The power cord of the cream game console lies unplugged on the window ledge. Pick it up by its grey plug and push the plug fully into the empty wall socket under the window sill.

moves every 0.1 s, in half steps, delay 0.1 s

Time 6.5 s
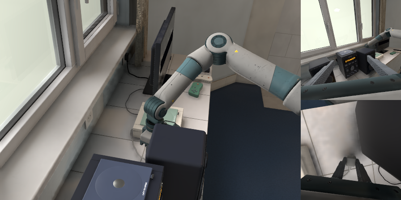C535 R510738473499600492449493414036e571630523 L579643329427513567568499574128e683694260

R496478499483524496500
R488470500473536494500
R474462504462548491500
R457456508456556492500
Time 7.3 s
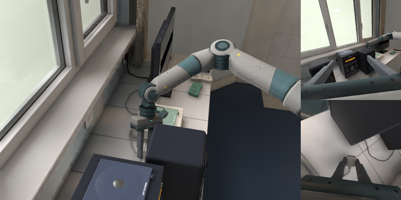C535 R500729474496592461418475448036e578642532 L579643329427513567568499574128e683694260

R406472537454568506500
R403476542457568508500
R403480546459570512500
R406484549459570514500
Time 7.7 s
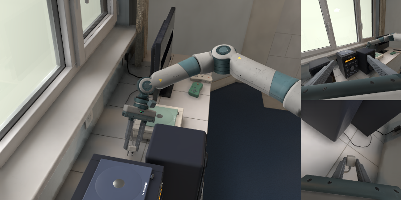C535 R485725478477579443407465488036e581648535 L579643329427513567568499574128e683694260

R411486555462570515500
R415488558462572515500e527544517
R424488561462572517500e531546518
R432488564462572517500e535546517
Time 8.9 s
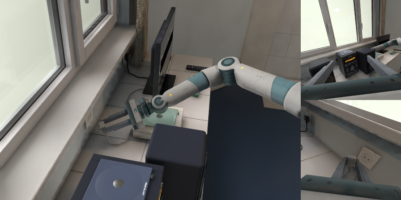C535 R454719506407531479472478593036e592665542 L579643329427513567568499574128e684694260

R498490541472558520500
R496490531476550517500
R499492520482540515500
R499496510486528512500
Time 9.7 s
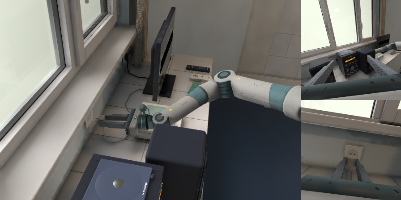C535 R452718514403516519519500598036e590679537 L579643329427513567568499574128e683694260

hold
R497494506
R491492511500502502500
R482490517
R476490517
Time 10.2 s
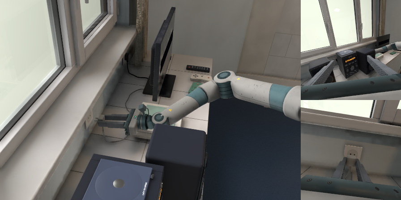C535 R451718515403516519520500598036e590679536 L579643329427513567568499574128e683694260

R478492513
R481494509
R484496504
R484496502
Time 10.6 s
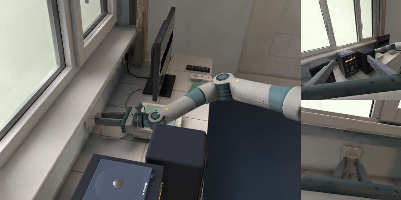C535 R448717517403515520520500598036e588681535 L579643329427513567568499574128e683694260

R484496502
R484494502
hold
hold
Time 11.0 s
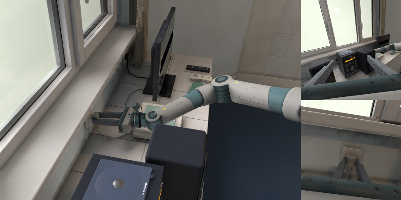C535 R445717518403515520520500598036e587683533 L579643329427513567568499574128e683694260

hold
hold
R492496501498500502500
R486496502499500504500
R480496503
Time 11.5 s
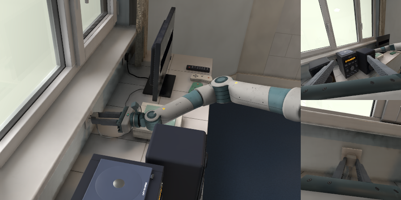C535 R444717518403515520520500598036e586683532 L579643329427513567568499574128e683694260

R478496503501500504500
R478494503
R476494503
R474494504
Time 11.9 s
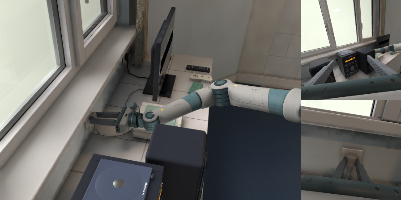C535 R442717518403514521521500598036e585686530 L579643329427513567568499574128e683694260

R475494506
R478494503 L500500500
hold
hold
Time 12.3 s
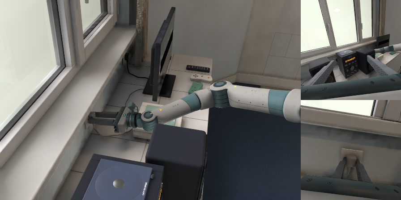C535 R440717519403514520521500598036e584687529 L579643329427513567568499574128e683694260

hold
R486494502
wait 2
R490494501
R494494501
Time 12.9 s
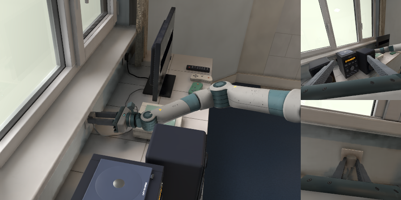C535 R440717519403514521521500598035e584687528 L579643329427513567568499574128e683694260

R498494498
R504494497
R505494495
R507494495
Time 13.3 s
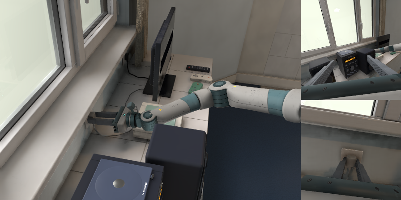C535 R440717519403514521521500598035e584687529 L579643329427513567567499574128e683694260

hold
L504498497
hold
R508494497 L504498499
hold
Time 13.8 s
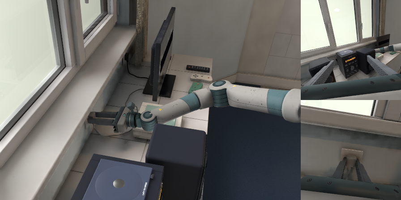C535 R440717519403514521521500598035e584686529 L579643329427513567568499574128e683694260

R507494495500500500531
hold
hold
L502498500
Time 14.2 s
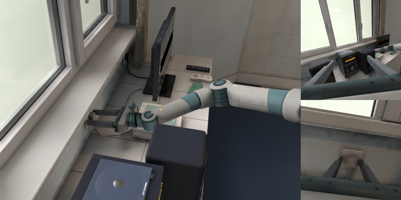C535 R441717518403514521521500598066e585686530 L579643329427513567568499574128e683694260

hold
R502498500
hold
hold
R516494498500500502540
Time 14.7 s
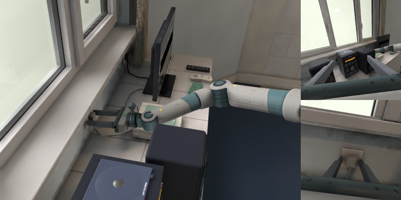C535 R441717518403514521521500598066e585686529 L579643329427513567568499574128e683694260

R532490496500500502540
R561478490500500502540e518426542
R585466484500500500522e507358552
R596454479e485298540
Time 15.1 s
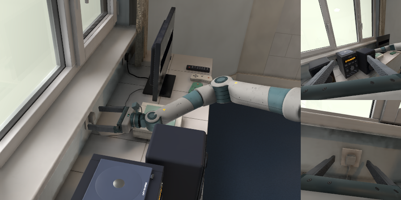C535 R446716518403513521521500598128e587683532 L579643330427513567568499574128e683694260

R595452475e465278511
R591450475e460292487 Le498500500
R586450482
R577454489
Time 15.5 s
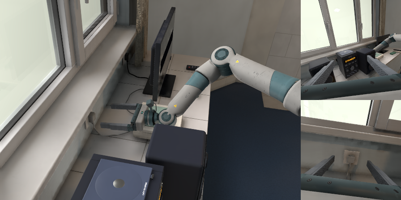C535 R460709513403513520520500598128e583650536 L579643329427513567567499574128e684694260

R560462496
R540474499
R522484499 L502498500
hold
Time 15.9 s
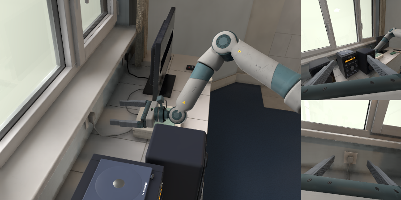C535 R469704513403514520521500598128e581632533 L579643329427513567568499574128e683694260

hold
hold
hold
hold
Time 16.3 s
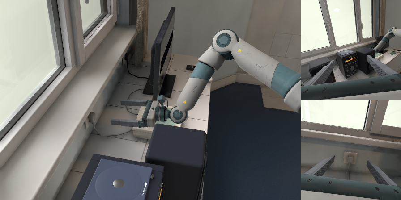C535 R470703513403514521521500598128e581630533 L579643329427513567568499574128e683694260

R502496500
hold
hold
hold
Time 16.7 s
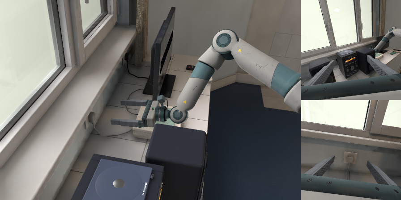C535 R470703513403514521521500598128e581630533 L579643329427513567568499574128e683694260

hold
hold
hold
hold
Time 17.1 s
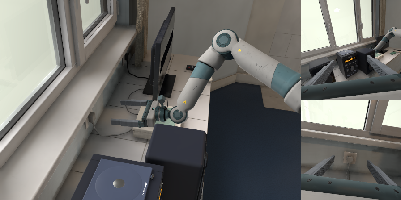C535 R470703513403514521521500598128e581630533 L579643329427513567568499574128e683694260

done
